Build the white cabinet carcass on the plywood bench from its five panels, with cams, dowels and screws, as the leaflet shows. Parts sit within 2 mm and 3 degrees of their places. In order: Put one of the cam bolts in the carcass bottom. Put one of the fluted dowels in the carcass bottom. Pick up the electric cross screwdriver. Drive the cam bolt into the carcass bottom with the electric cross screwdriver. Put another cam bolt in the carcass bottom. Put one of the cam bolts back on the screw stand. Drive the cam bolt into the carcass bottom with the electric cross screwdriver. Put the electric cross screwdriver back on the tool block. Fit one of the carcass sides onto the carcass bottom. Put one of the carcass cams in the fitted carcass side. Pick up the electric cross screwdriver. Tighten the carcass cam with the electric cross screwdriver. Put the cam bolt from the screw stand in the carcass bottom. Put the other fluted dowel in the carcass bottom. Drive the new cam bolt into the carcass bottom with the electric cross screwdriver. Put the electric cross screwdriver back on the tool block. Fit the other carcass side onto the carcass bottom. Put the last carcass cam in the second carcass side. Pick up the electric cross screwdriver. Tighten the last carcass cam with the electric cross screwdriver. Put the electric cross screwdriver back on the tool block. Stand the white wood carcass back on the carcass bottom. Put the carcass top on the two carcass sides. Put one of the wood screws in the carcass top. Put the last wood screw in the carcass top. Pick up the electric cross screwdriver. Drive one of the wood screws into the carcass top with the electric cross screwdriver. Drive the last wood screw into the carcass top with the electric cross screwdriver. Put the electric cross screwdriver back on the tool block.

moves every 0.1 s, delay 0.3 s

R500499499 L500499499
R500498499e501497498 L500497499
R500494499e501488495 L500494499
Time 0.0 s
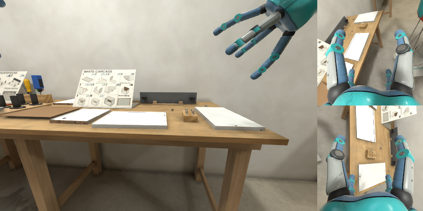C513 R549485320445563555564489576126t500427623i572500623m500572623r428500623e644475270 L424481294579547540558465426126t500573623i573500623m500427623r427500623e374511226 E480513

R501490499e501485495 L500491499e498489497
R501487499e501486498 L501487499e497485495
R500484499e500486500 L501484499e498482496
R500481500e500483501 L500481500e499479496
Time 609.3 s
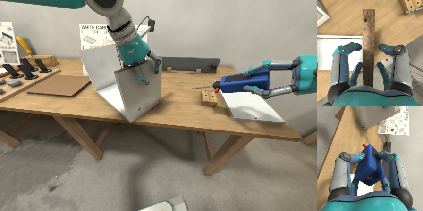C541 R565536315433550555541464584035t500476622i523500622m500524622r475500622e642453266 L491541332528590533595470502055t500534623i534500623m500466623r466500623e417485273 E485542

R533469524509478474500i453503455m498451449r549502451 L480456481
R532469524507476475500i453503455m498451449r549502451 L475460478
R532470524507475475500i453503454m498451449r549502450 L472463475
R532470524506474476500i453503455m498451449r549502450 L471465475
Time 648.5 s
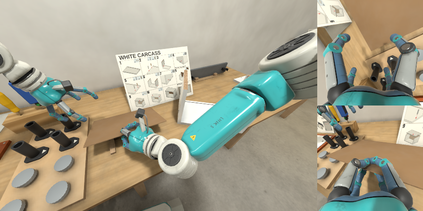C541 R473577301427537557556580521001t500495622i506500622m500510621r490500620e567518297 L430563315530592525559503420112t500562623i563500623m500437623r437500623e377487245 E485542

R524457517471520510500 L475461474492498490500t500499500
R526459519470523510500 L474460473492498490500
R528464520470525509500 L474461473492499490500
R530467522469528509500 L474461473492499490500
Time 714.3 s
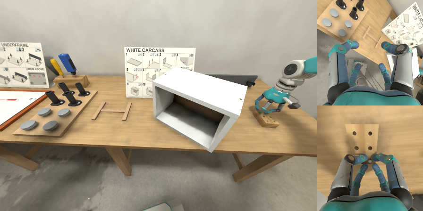C541 R632597346500600500437500578020t500483623i516500623m500516623r483500623e623501287 L409511302509582557512442581070t500541623i542500623m500458623r459500623e364446215 E485542

hold
hold
R500501499
R500499499m500501500r499500500
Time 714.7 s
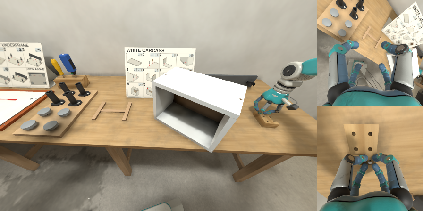C541 R633597346500600500438500578019t500484623i516500623m500516623r484500623e622502288 L409511302509582557512442581070t500541623i542500623m500458623r459500623e364446215 E485542

hold
hold
hold
Rt500504500i496500500m500495500r505500500
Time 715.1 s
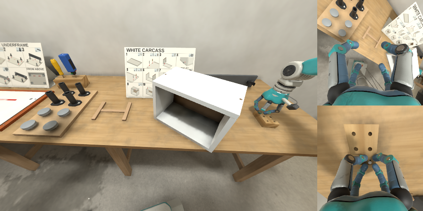C541 R632597346500600500437500578020t500483623i516500623m500517623r484500623e622502287 L409511302509582557512442581070t500541623i542500623m500458623r459500623e364446215 E485542

hold
R500499499t500505500i496500500
Rt500505500i496500500m500495500r505500500
Rt500505500i496500500m500495500r505500500
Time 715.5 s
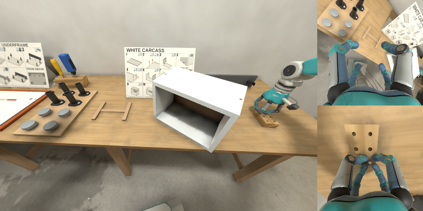C541 R632597346500600500437500578017t500485623i515500623m500515623r485500623e622502287 L409511302509582557512442581070t500541623i542500623m500458623r459500623e364446215 E485542

Rt500505500i496500500m500495500r505500500
Rt500505500i495500500m500495500r505500500
Rt500499500i495500500m500499500r501500500
Rt500503498i496500498m500495497r505500497
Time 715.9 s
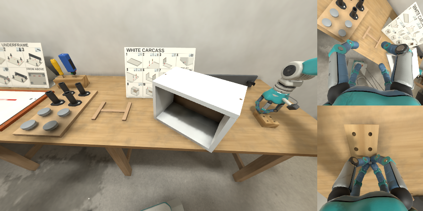C541 R632597346500600500437500578006t500491623i511500623m500510623r490500623e622502287 L409511302509582557512442581070t500541623i542500623m500458623r459500623e364446215 E485542

Rt500507496i492500495m500490494r510500494
Rt500510494i489500492m500487492r513500492
Rt500508495
Rt500506496
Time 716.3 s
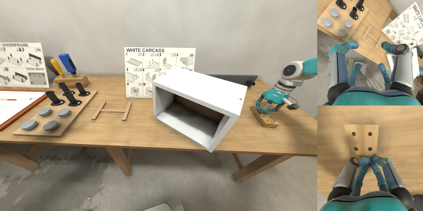C541 R632597346500600500437500578005t500491624i509500624m500509624r491500624e622502287 L409511302509582557512442581070t500541623i542500623m500458623r459500623e364446215 E485542

Rt500506497i491500495r509500495
Rm500490495
hold
hold
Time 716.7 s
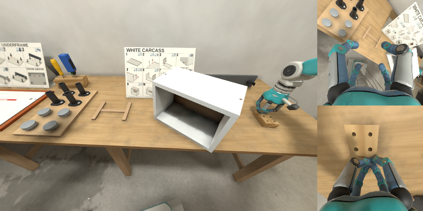C541 R632597346500600500437500578000t500494622i507500622m500507622r494500622e622502287 L409511302509582557512442581070t500541623i542500623m500458623r459500623e364446215 E485542

R500490499
R500479499
R500465499e519470496
R498455499
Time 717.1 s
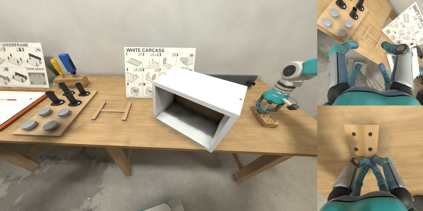C541 R632597346500600500437500578000t500494622i507500622m500507622r494500622e622502287 L409511302509582557512442581070t500541623i542500623m500458623r459500623e364446215 E485542

R491453496500498500500
R483456492500496500500
R473462487500494500500
R465467483499492501500
